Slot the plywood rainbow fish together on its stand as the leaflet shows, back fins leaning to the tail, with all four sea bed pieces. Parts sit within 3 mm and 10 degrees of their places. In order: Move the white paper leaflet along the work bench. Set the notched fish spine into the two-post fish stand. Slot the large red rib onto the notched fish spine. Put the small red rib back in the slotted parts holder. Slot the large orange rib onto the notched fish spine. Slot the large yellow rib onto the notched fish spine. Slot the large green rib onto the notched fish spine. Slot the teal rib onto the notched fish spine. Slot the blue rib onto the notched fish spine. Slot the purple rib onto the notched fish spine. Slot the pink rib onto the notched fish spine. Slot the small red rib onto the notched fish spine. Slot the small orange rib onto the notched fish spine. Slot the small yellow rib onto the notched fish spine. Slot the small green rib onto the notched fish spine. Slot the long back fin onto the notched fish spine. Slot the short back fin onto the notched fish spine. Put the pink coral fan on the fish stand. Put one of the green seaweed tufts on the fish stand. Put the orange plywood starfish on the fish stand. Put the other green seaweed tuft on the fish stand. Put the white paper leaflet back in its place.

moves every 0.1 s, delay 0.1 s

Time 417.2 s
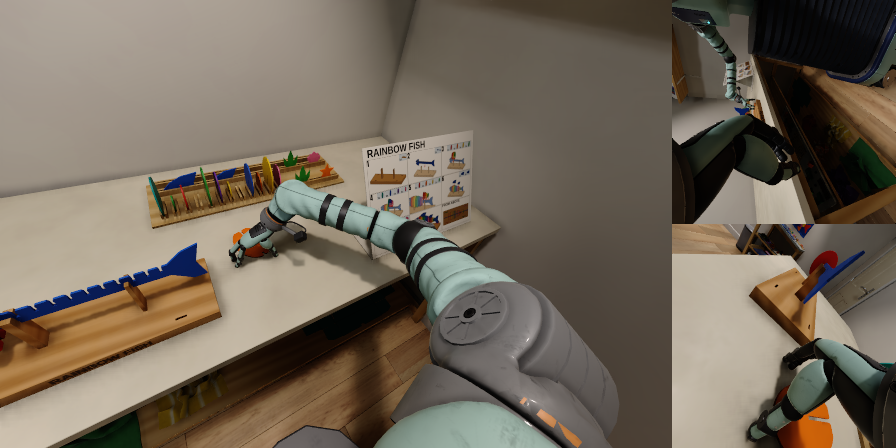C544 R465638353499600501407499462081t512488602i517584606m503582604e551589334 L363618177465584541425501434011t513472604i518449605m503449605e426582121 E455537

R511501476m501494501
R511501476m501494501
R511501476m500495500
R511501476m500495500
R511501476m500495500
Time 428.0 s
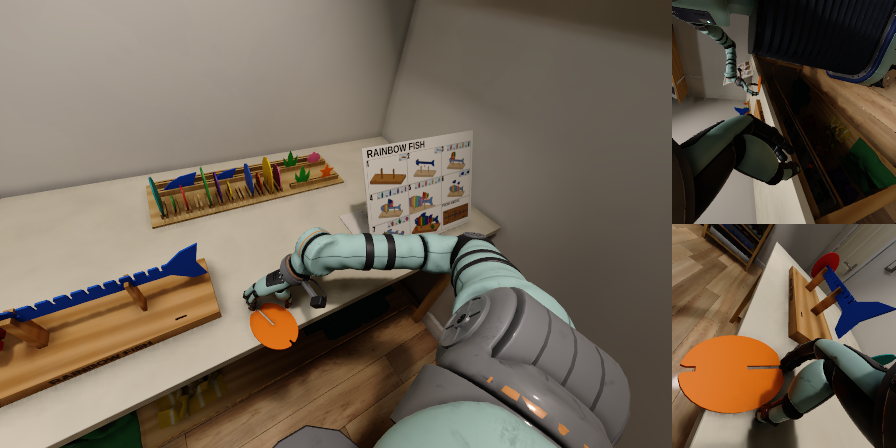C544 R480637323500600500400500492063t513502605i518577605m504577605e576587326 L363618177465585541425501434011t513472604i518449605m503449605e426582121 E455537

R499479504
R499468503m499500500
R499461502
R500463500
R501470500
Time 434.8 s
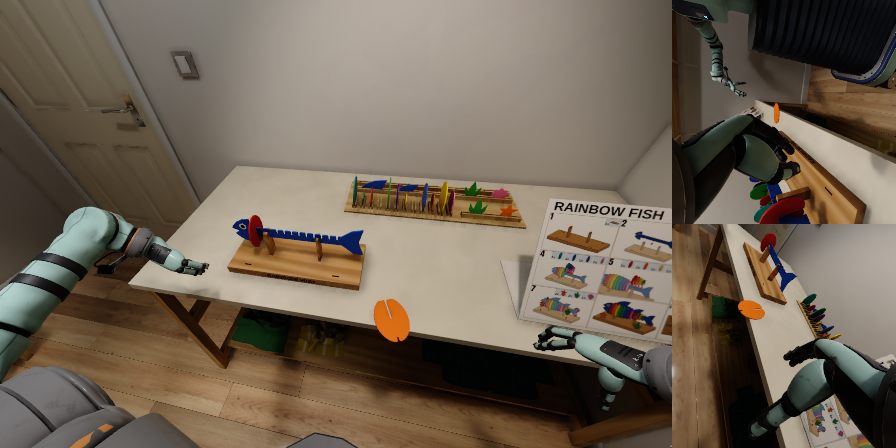C542 R588618286500600500460500592081t513489603i518588605m503589606e628566199 L411619348527584546413501549011t513472604i518449605m503449605e378584270 E526537

hold
hold
hold
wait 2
L513501494t500502500i500498500m500498500
L527503488502501501500
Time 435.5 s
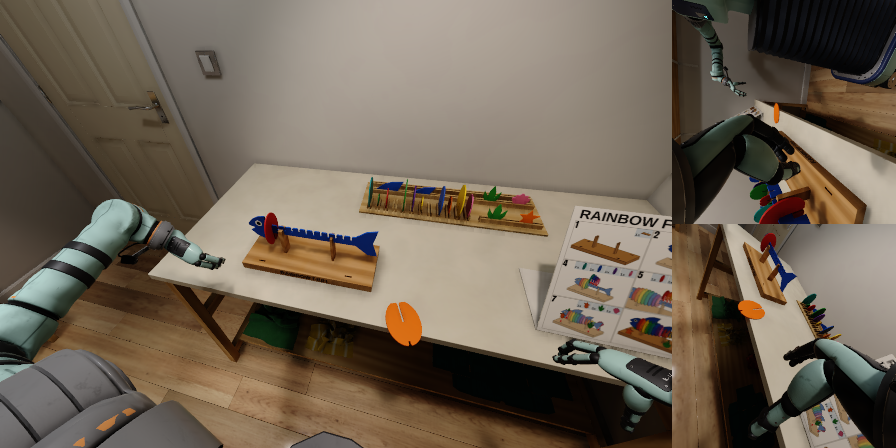C542 R592618281500600500466500594081t513489603i518588605m503589606e626566191 L420620353530584545416501555011t513472604i518449605m503449605e380584277 E530537

L538504484506503503500
L544506481510506504500
L543507481512508505500
L539506482514509507500
L537506483515510507500
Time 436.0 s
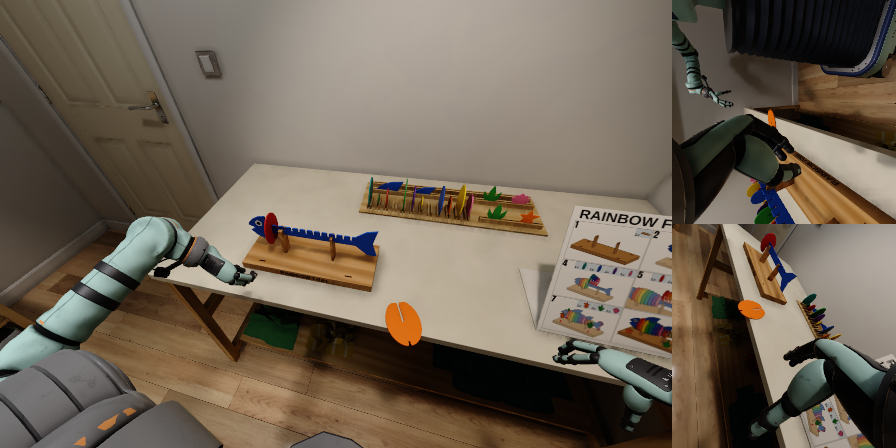C542 R592618281500600500466500594081t513489603i518588605m503589606e626566191 L441624344528579555423485561014t512474604i518447605m503447605e383592271 E530537

L536506484514510506500e513520494
L536506484514510506500e515521496
L536506484515510507500e515519497
L536506484515509507500e516519497
L535505484514509507500e519520498
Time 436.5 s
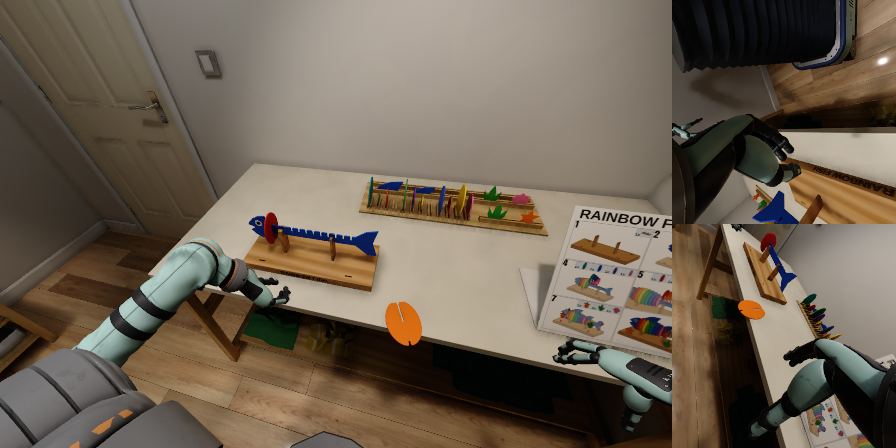C542 R592618281500600500466500594081t513489603i518588605m503589606e626566191 L461627336530564570439456566014t512474604i518447605m503447605e390602268 E530537

L535506484514510507500e521520498
L535506485515510507500e522520497
L535506485515509507500e524520496
L535506484514509507500e525519496
L535506485514510507500e526518495
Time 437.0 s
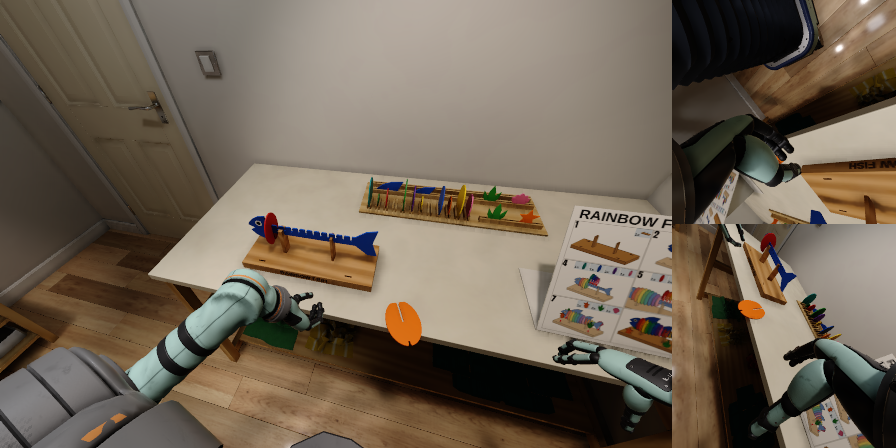C542 R592618281500600500466500594081t513489603i518588605m503589606e626566191 L481631328535547581458431559014t512474604i518447605m503447605e402614266 E530537

L535507485514509507500
L535506485515509507500
L534506485515510507500
L534506486514510507500e523510498
L534507486514509507500e523509499
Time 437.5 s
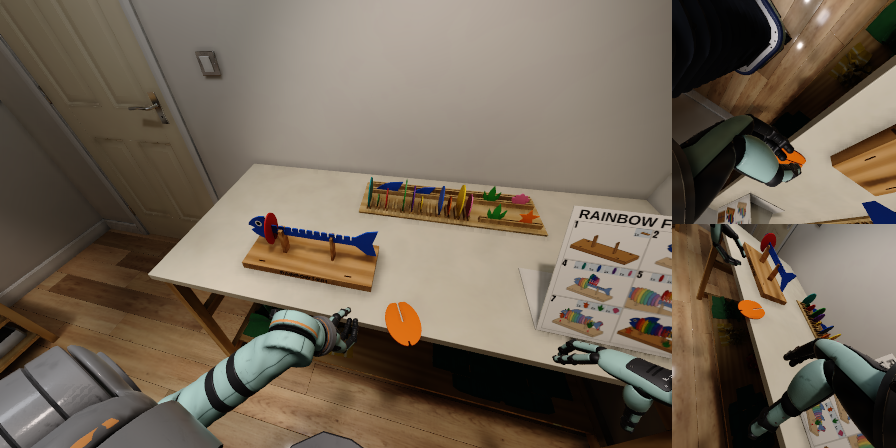C542 R592619281500600500466500594081t513489603i518588605m503589606e625566191 L501634320545530584478412543014t512474604i518447605m503447605e416622264 E530537

L533508486515509506500e519507502
L530509487515510506500
L526513489514510507500
L522519491514509507500
L517528493513508506500
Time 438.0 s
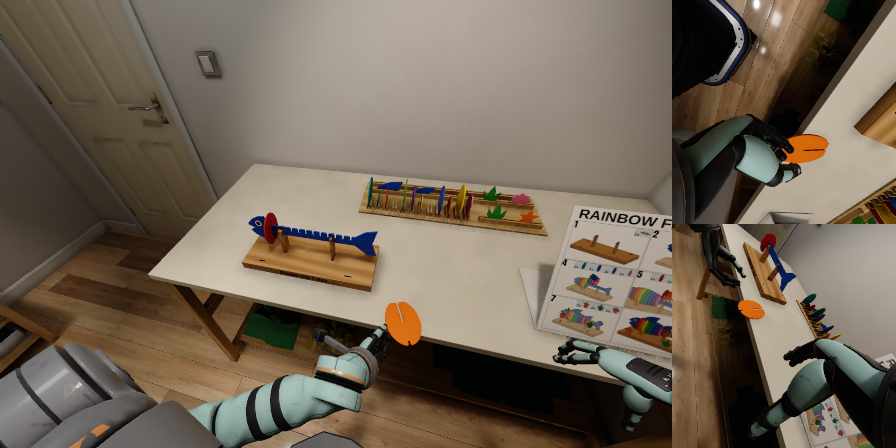C542 R591618281500600500466500594081t513489603i518588605m503589606e625566191 L519640313557513581496402518014t512474604i518447605m503447605e426625266 E530537

L513535494511508506500
L507534496507505504500
L502527498
L500514499
hold
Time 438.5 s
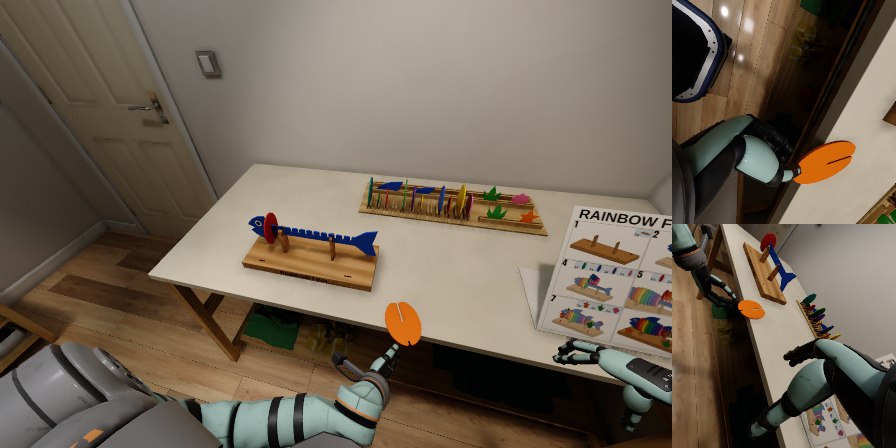C542 R591618281500600500466500594081t513489603i518588605m503589606e625566191 L525656311564506577504400504014t512474604i518447605m503447605e428626270 E530537

hold
L498499500
L499499501
L502499504
L504498507
L505498508
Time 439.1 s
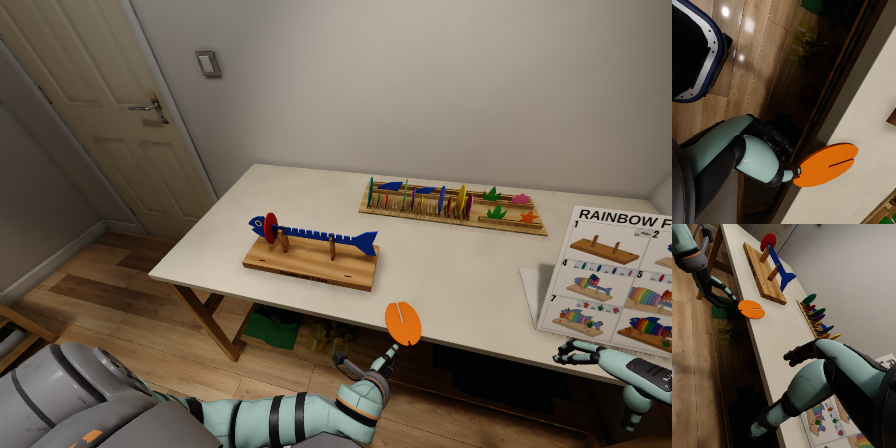C542 R591618281500600500466500594081t513489603i518588605m503589606e625566191 L525657312564506577504400504014t512474604i518447605m503447605e429626271 E530537

L505498507500501500500
L504499506
L504499506
L502498504
hold
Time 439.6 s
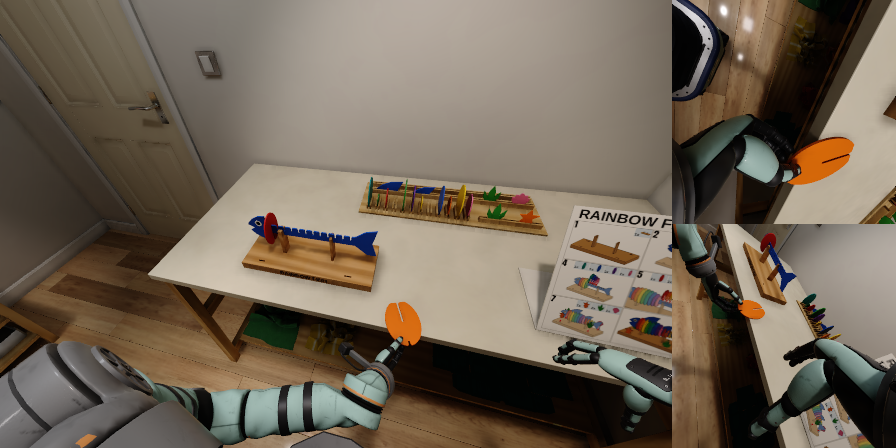C542 R591618281500600500466500594081t513489603i518588605m503589606e625566191 L528657316564506576504400505014t512474604i518447605m503447605e432625274 E530537

L499499500
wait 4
L499499500
hold
hold
Lt500497500i500502500m500502500
Lt500495500i500505500m500505500
hold
Lt500496500i500505500m500505500
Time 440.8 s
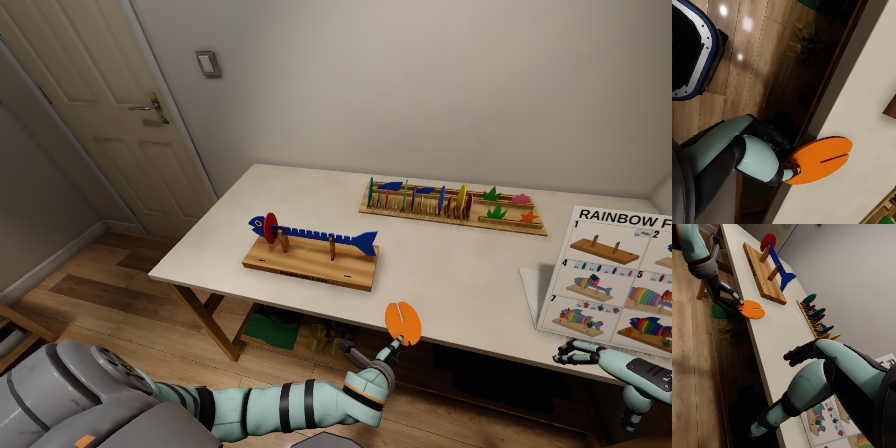C542 R591618281500600500466500594081t513489603i518588605m503589606e625566191 L528657316564506576504400505011t513472604i518449605m503449605e432625274 E530537

Lt500496500i500505500m500505500
Lt500496500i500505500m500505500
Lt500499500i500505500
Lt501496499i499502499m501500499
Lt501496498i499501498
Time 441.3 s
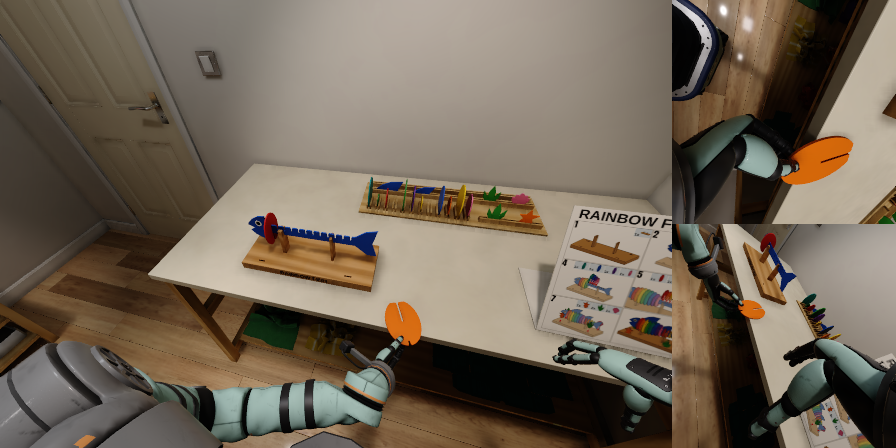C542 R591618281500600500466500594081t513489603i518588605m503589606e625566191 L528657316564506576504400505002t512469605i518455606m503455606e432625274 E530537

Lt501493498i499504498m501502499
Lt500493498
hold
hold
L498498500
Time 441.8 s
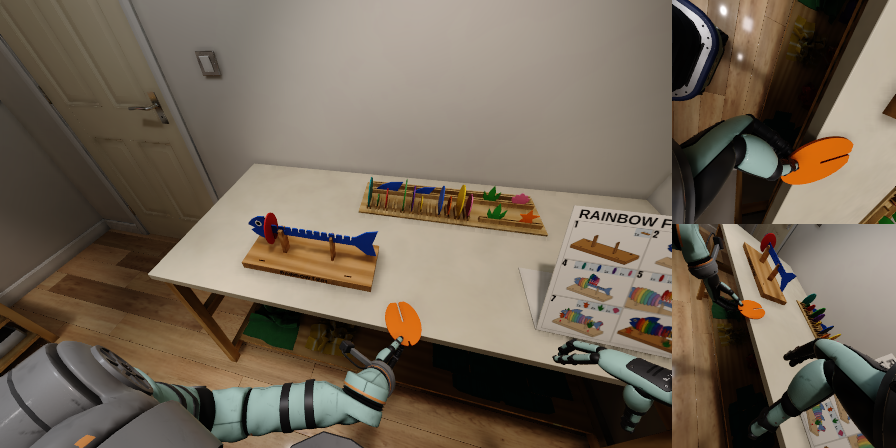C542 R591618281500600500466500594081t513489603i518588605m503589606e625566191 L528657316564506576504400505000t513468604i517455606m504455606e432625274 E530537

L498496500
L499491500
L500485500
L499483499
L499483499
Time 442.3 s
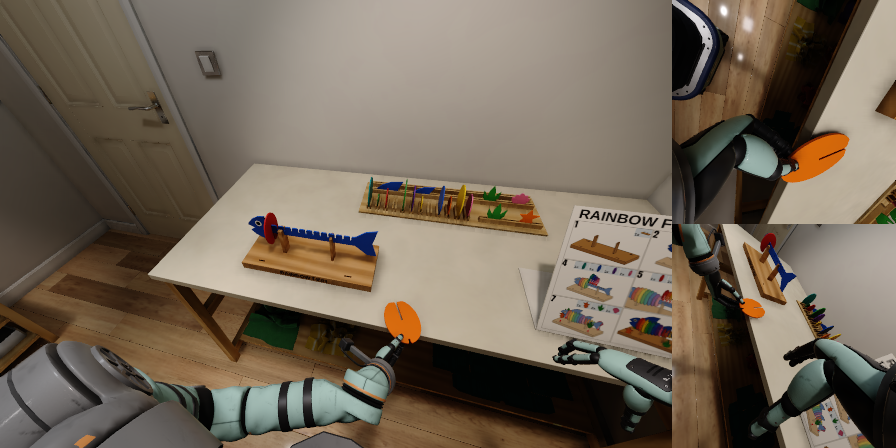C542 R591618281500600500466500594081t513489603i518588605m503589606e625566191 L528654317564506576504400505000t513468605i517455606m504455606e432625275 E530537

L499482500
L499481500
L499479500
L499479500
L499486500
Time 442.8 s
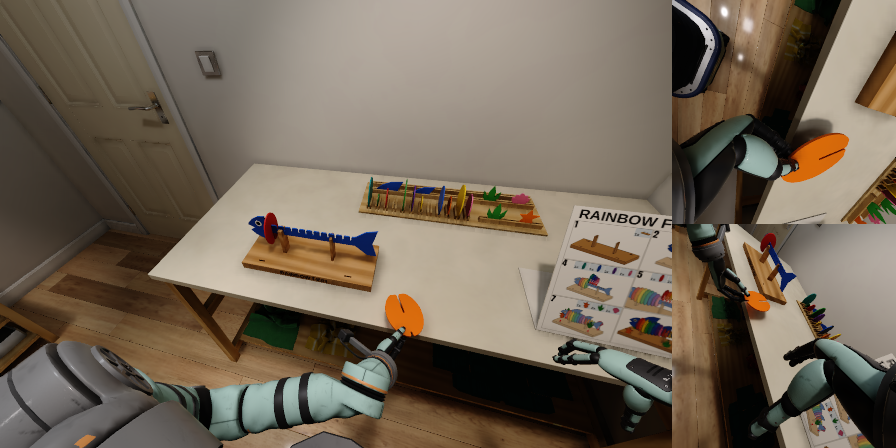C542 R591618281500600500466500594081t513489603i518588605m503589606e625566191 L528644316564506576504400505000t513468605i517455606m504455606e432625274 E530537

hold
hold
hold
R490499505 L497485501500499499500e503501496
R480499511 L493471503498498498500e503502495
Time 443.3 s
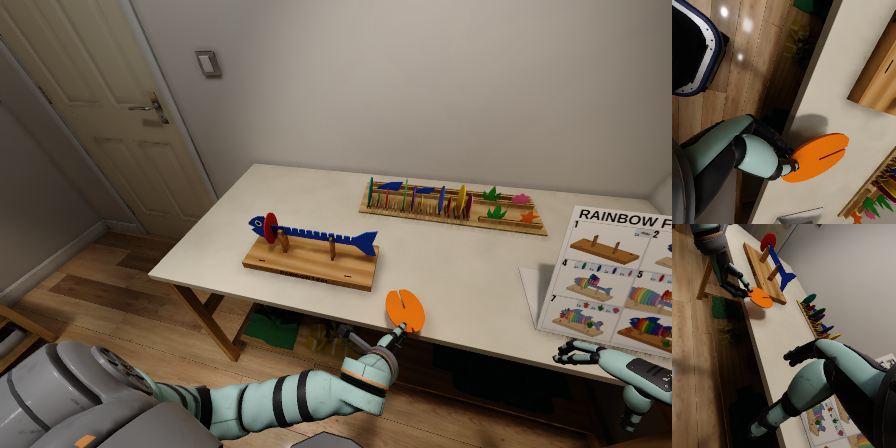C542 R591618281500600500466500594081t513489603i518588605m503589606e625566191 L528641317564506576504400505000t513468605i517455606m504455606e433626274 E530537

R471499516 L481467511493495494500e496500495
R465499521 L469468520488490489500
R462499523 L461472525485487486500
R461499523 L457477527484486484500
R462499522 L457479527484485484500e483496497
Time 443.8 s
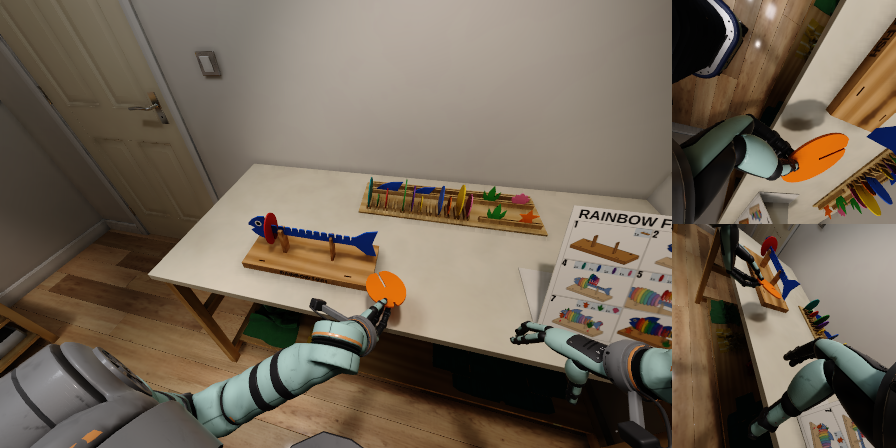C542 R576619290500600500466500594081t513489603i518588605m503589606e623575206 L516626325555511583488403521000t513468605i517455606m504455606e429625271 E530537

R464499521 L457479527483485484500e487496500
R472499516 L457479527483485484500e486494505
R481498510 L457479527483485484500e484492511
R490498504 L458478527483485484500e483489514
L458478528483485484500e481487516
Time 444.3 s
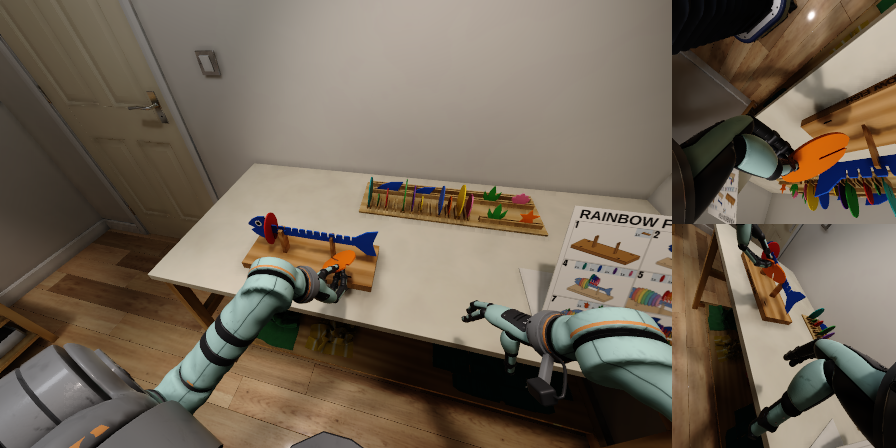C542 R560619300500600500466500594081t513489603i518588605m503589606e617582224 L492615340536527589452424543000t513468605i517455606m504455606e419622273 E530537

R500499499 L457478528483486484500e479484517
L457478528483486484500e479483517
L458478528484485485500e480482516
L458479528484485485500e481480516
L457478528483485484500e482479516
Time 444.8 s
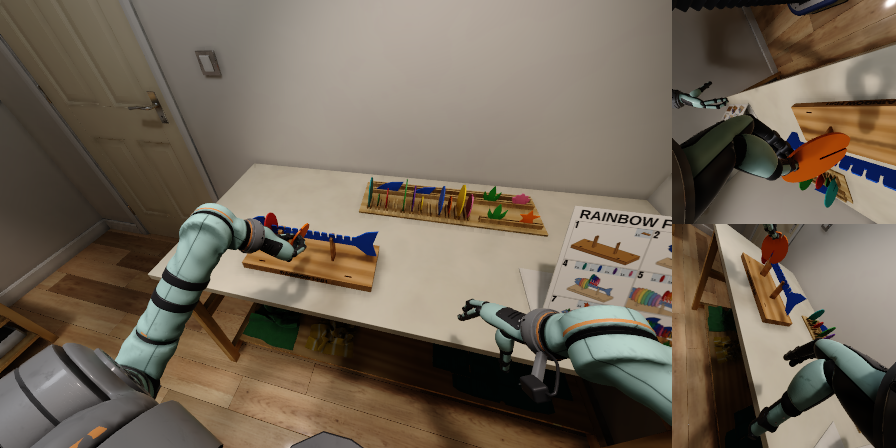C542 R559619301500600500466500594081t513489603i518588605m503589606e617582224 L468605356523548585421458545000t513468605i517455606m504455606e408613282 E530537

L459479529483486484500e485479517
L468485536485487486500e494482523
L478492541487488488500e504485528
L491499536492493493500
L501503527
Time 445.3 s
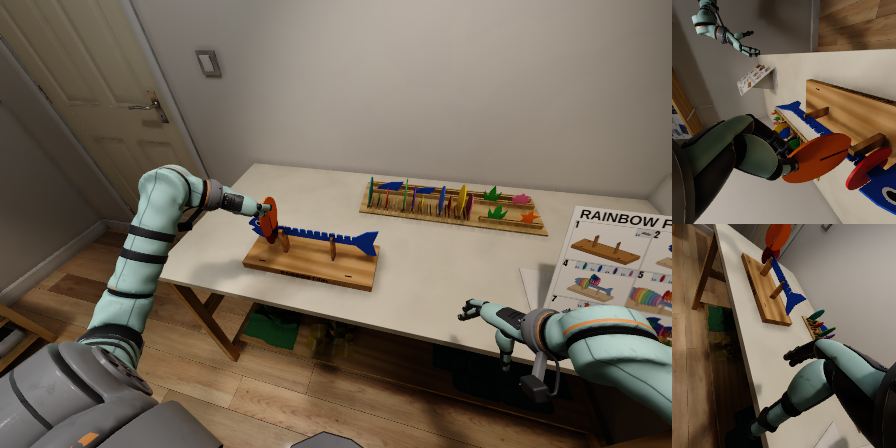C542 R559619301500600500466500594081t513489603i518588605m503589606e617582224 L448597376519567572405496530000t513468605i517455606m504455606e402602294 E530537

L504503513t501494499i500504499m500503499
hold
hold
hold
hold
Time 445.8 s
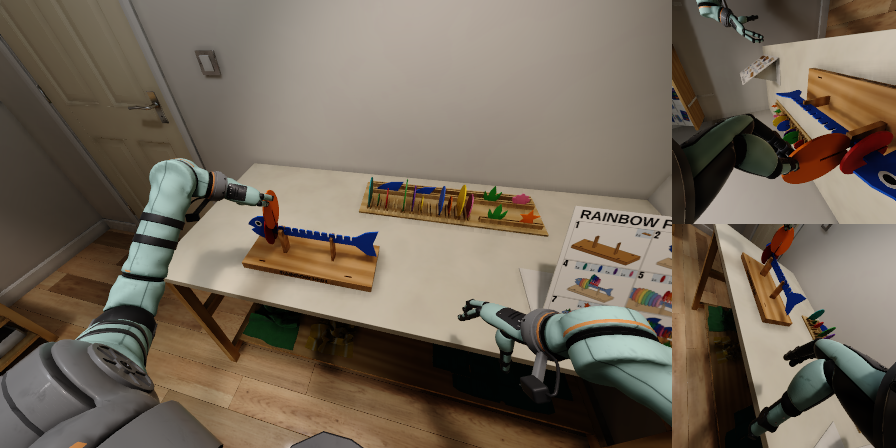C542 R559619301500600500466500594081t513489603i518588605m503589606e617582224 L448598383519568571404498528000t513468605i518455606m504455606e405600299 E530537

hold
L502498499
hold
hold
hold
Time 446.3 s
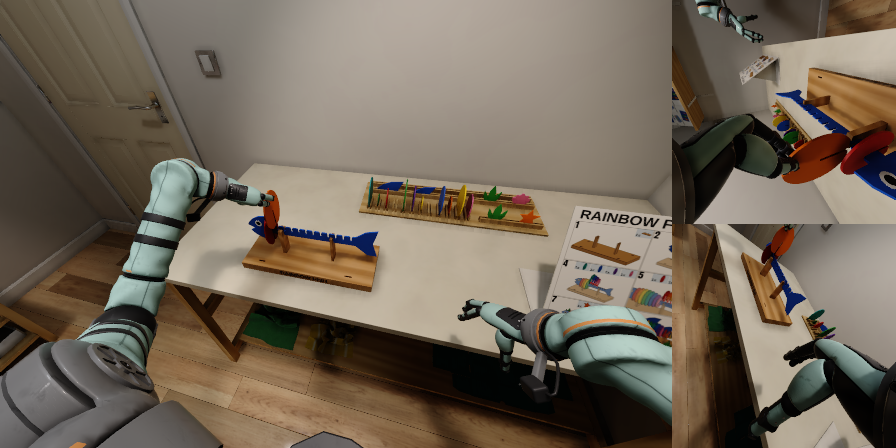C542 R559619301500600500466500594081t513489603i518588605m503589606e617582224 L449598383519568571404498528000t513468605i518455606m504455606e405600299 E530537

L501501499500502499500
L501505499500503499500
L501510499500502500500
L500515499
L500520498
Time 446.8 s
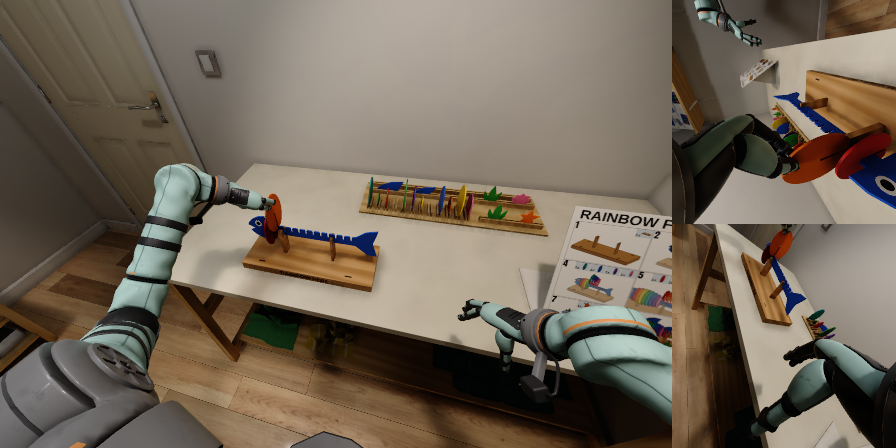C542 R559619301500600500466500594081t513489603i518588605m503589606e617582224 L449602383522568570405499531000t513468605i518455606m504455606e406602298 E530537

L500524498
L500522499
L501519499e510511496
L501516498e510509496
L500512498
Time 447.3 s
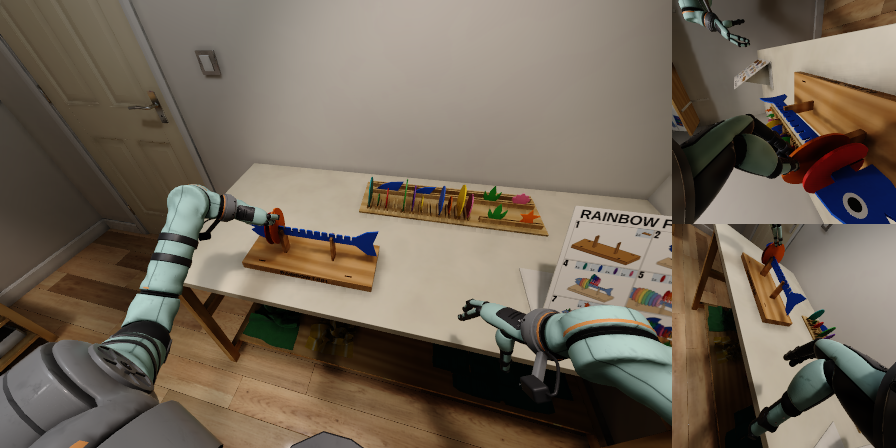C542 R559619301500600500466500594081t513489603i518588605m503589606e617582224 L449615383522568570405499531000t513468605i518455606m504455606e410607295 E530537

L500505498
hold
hold
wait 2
L500498499
hold
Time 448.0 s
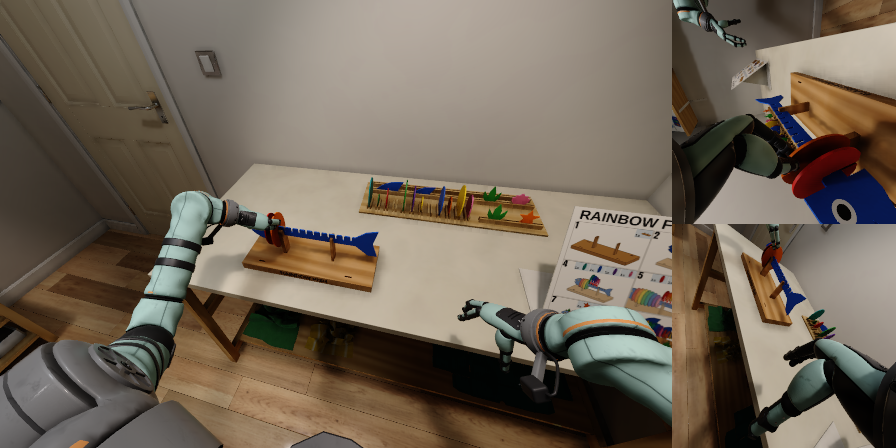C542 R559619301500600500466500594081t513489603i518588605m503589606e617582224 L449618383522568570405498531000t513468605i518455606m504455606e412609294 E530537

hold
L500498499t500497499i500502499m500501499
Lt499500500i500501500m500501500
Lt500501500i500499500m500499500
Lt500502500i500498500m500498500
Lt500502500i500497500m500497500
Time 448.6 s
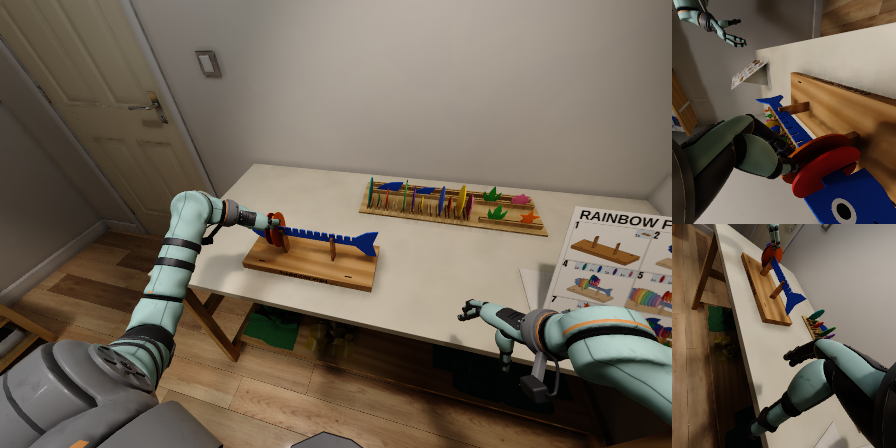C542 R559619301500600500466500594081t513489603i518588605m503589606e617582224 L449618383522568570405498531003t513469605i518454606m504455606e412609294 E530537

Lt500503500i500496500m500497500
Lt500504500i500495500m500495500
Lt500502499i500496499
Li500498499
hold
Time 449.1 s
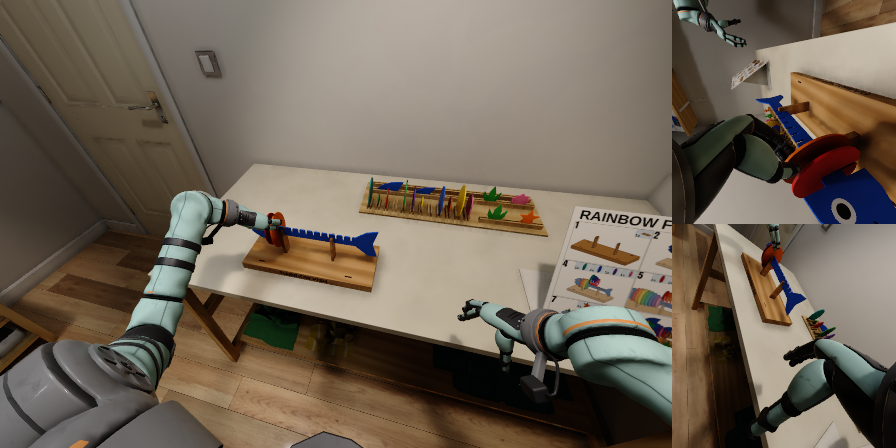C542 R559619301500600500466500594081t513489603i518588605m503589606e617582224 L449618383522568570405498531011t513473605i518449606m504449606e412609294 E530537

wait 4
L501497498
L501497497
L499494495
L497490490
L500484487
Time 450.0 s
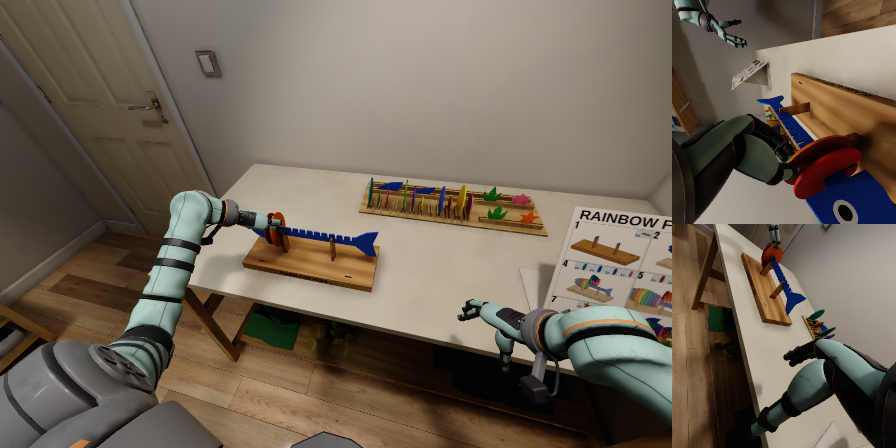C542 R559619301500600500466500594081t513489603i518588605m503589606e617582224 L449617382522568570405498531012t513473604i518449605m504448606e411609293 E530537

L507477486
L521480487500501500500
L538491489500502499500e512506505
L549499491499503499500e521510508
L552501491499503500500e523509509
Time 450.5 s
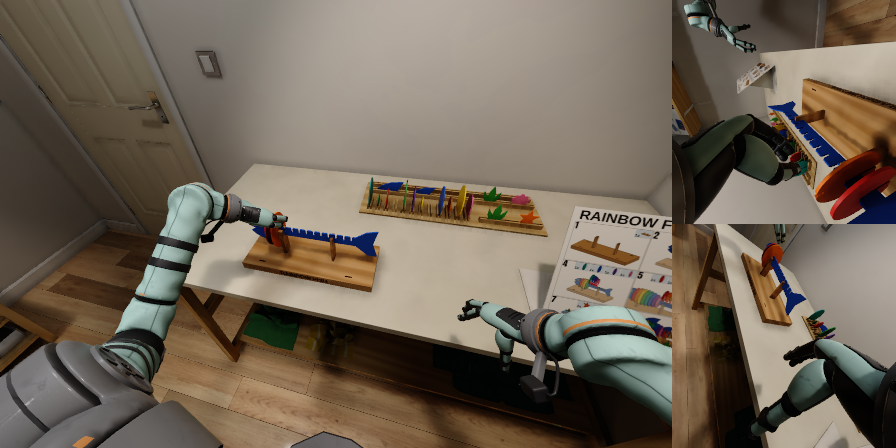C542 R559619301500600500466500594081t513489603i518588605m503589606e617582224 L458609376522568570405499532012t513473604i518449605m504448606e410609292 E530537

L551500490499503500500e523507509
L550499490499503499500e525506510
L550500490499503499500e527506510
L550500490499504500500e529505510
L550500490499504500500e530504510
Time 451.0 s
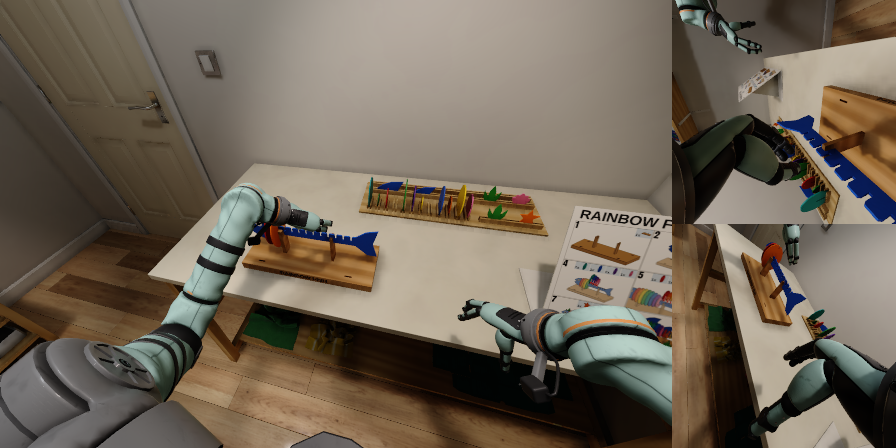C542 R559619301500600500466500594081t513489603i518588605m503589606e617582224 L486610371526569567407500537012t513473604i518449605m504448606e423613297 E530537

L551501490499503499500e531503509
L551501490499503499500e533502508
L550500490499503500500e535501508
L549500490499503500500e535500507
L549500491499503499500e535498506
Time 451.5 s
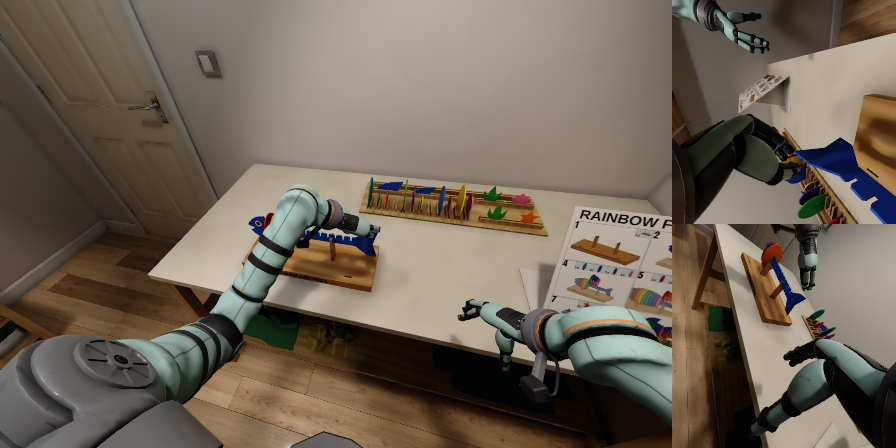C542 R559619301500600500466500594081t513489603i518588605m503589606e617582224 L514612366530571564409501542012t513473604i518449605m504448606e440614302 E530537

L550500491499503499500e536496505
L550500490499503499500e536494504
L549500490499503499500e536493503
L549500490499503500500e535490504
L550500490499503500500e529485510
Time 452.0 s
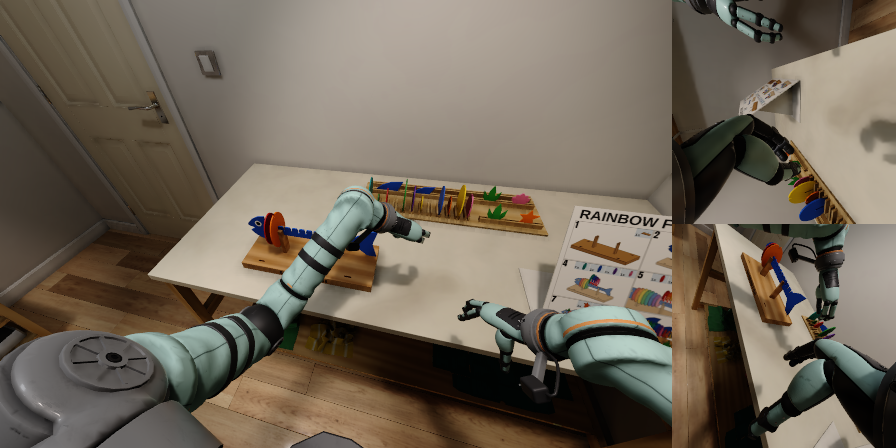C542 R559619300500600500466500594081t513489603i518588605m503589606e616582224 L542613361534572560412502547012t513473604i518449605m504448606e460612304 E530537

L550500491498503499500e524480515
L549501491498503499500e521476518
L547501491e524474515
L541500493500502499500e524475511
L531499494e519479508
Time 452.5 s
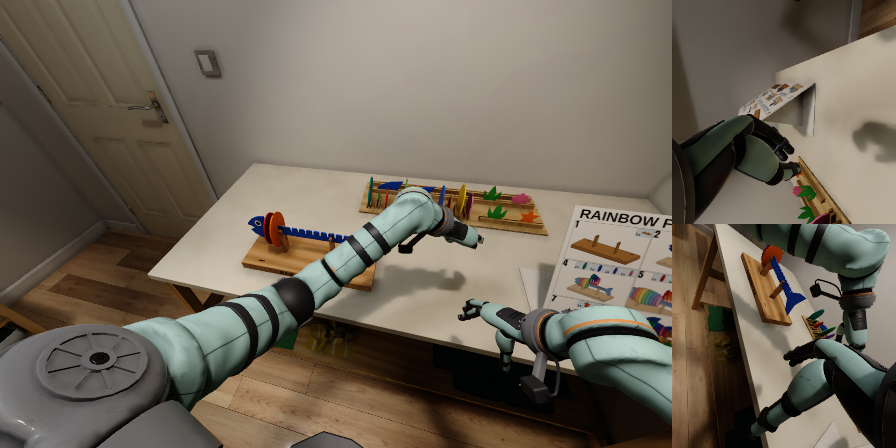C542 R559619300500600500466500594081t513489603i518588605m503589606e616582224 L570614356537574557414503551012t513473604i518449605m504448606e474601311 E530537

L518499496e512486506
hold
L499498500
hold
hold
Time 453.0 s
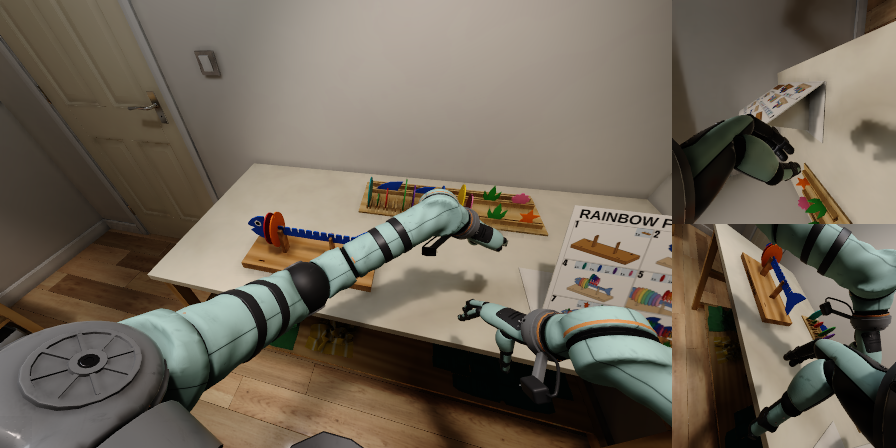C542 R559619300500600500466500594081t513489603i518588605m503589606e616582224 L580614354538573556415504553012t513473604i518449605m504448606e480595314 E530537

hold
hold
L498499500
L497499500
hold
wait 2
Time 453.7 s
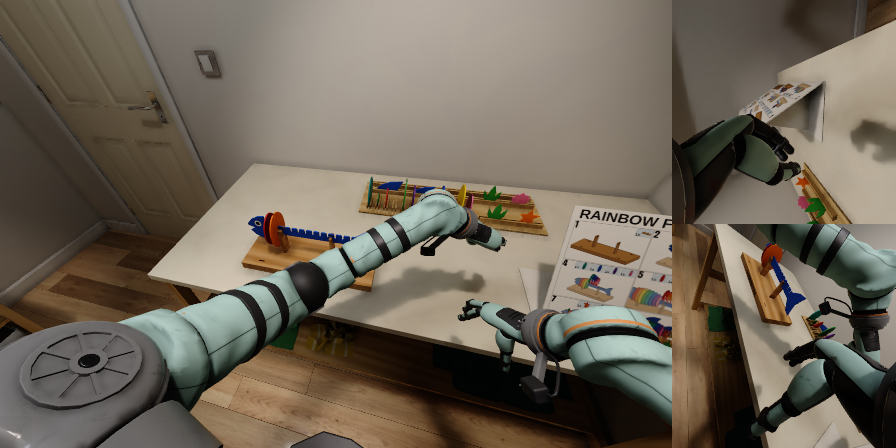C542 R559619300500600500466500594081t513489603i518588605m503589606e616582224 L580614354538573556415504553012t513473604i518449605m504448606e479595314 E530537

B502499501
B510495506
B521490512
B531485518
B540480524
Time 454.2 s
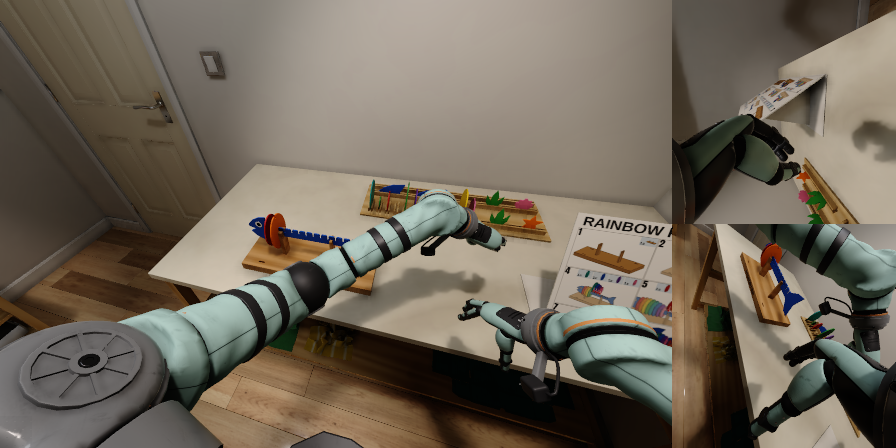C542 R560619301501600500466500594081t513489603i518588605m503589606e617582224 L581614355539573556415504553012t513473604i518449605m504448606e481595314 E530537

B548477528
B553475531
B556473533
B557473534
B556474533
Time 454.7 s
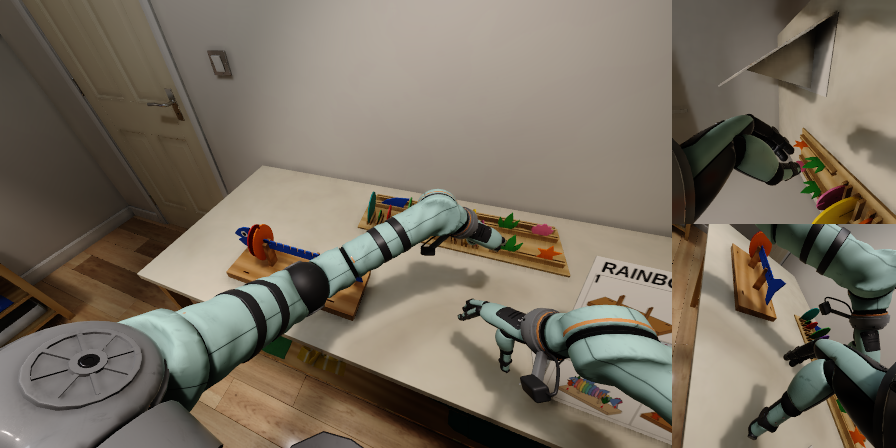C542 R559619301500600500466500594081t513489603i518588605m503589606e613582221 L580615355538573556415504553012t513473604i518449605m504448606e477595312 E530537

B553475531
B548477528
B541480524
B532484519
B521490513
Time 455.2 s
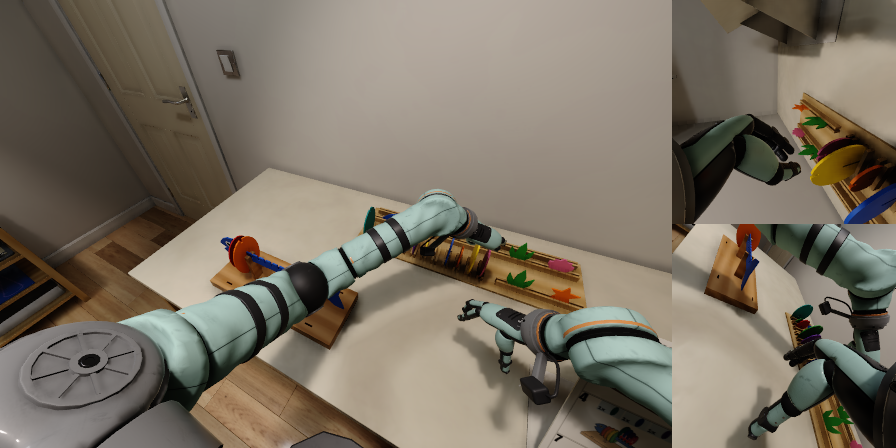C543 R558619300500600500466500594081t513489603i518588605m503589606e613582221 L579615354538574556415504553012t513473604i518449605m504448606e477595312 E530537

B511495506
hold
hold
hold
hold
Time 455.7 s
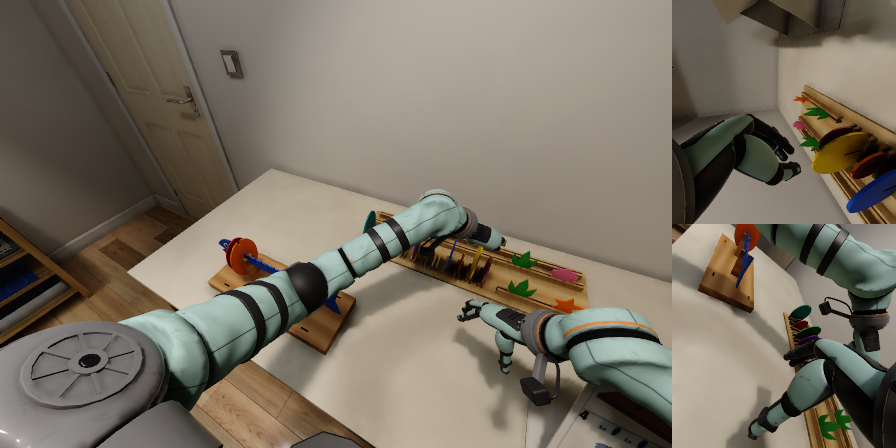C542 R559619300500600500465500594081t513489603i518588605m503589606e617582224 L579614354538573556415504553012t513473604i518449605m504448606e479595314 E530537

hold
hold
hold
hold
L499508496500501500500e499499501
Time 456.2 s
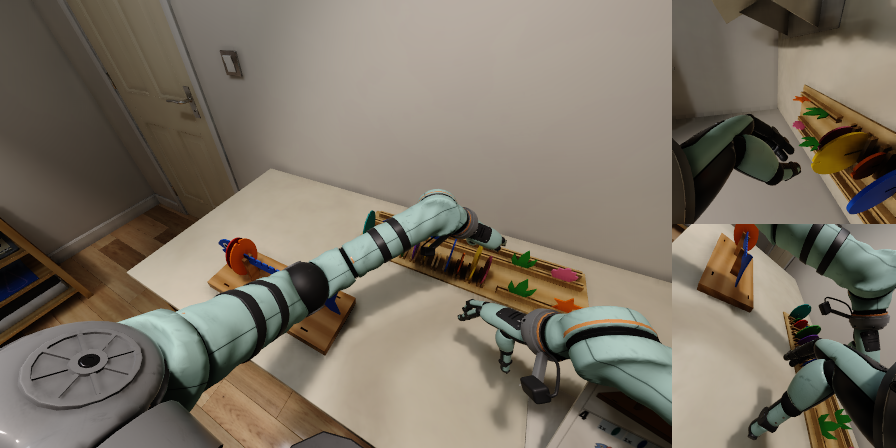C542 R559619300500600500466500594081t513489603i518588605m503589606e616582224 L579615354538573556415504553012t513473604i518449605m504448606e479595313 E530537

L500518495e497500502
L500520495499501500500
L500517495499502500500
L499510497
L499502498
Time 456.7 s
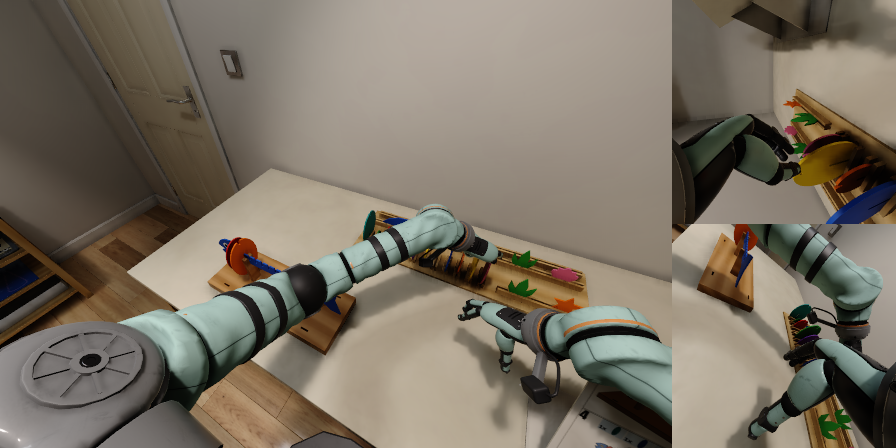C542 R559619300500600500466500594081t513489603i518588605m503589606e616582224 L580624352539574555416504555012t513473604i518449605m504448606e478596313 E530537

hold
hold
L501503502
L503507505
L504507506
L503506506
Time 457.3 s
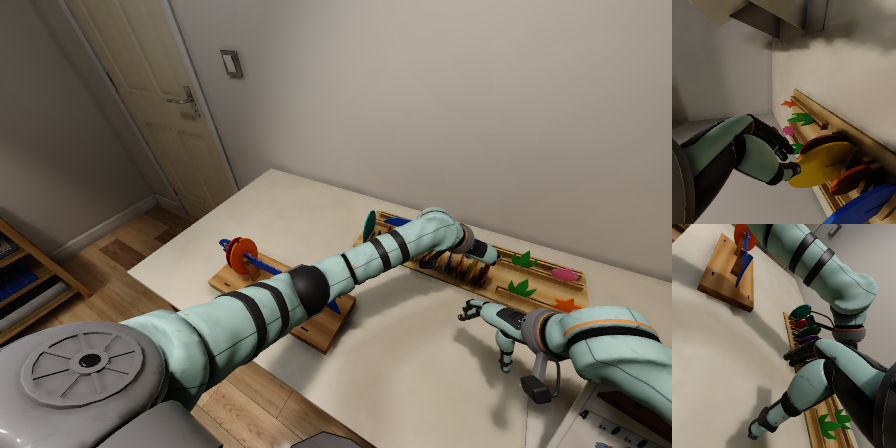C542 R559619300500600500466500594081t513489603i518588605m503589606e616582224 L581626353540574554416504555012t513473604i518449605m504448606e480596313 E530537

L502503503
hold
hold
hold
L498498499t500497500i500502500m500504499
Lt500495500i500504500m500506499
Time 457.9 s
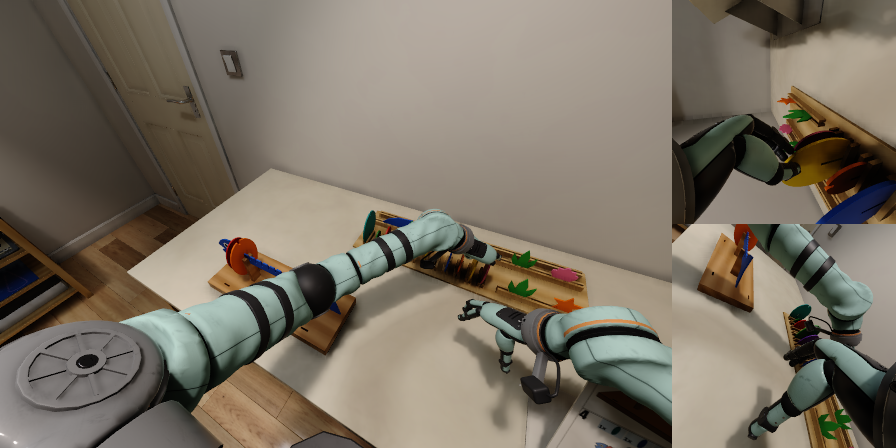C542 R559619300500600500466500594081t513489603i518588605m503589606e616582224 L582628355540574554416504555012t513473604i518449605m504448606e482594312 E530537

Li500504500
Lt500495500i500505500m500505500
Lt500496500i500505500m500504500
Lt500501500i500505500m500499500
Lt500497499i500501499m500501499
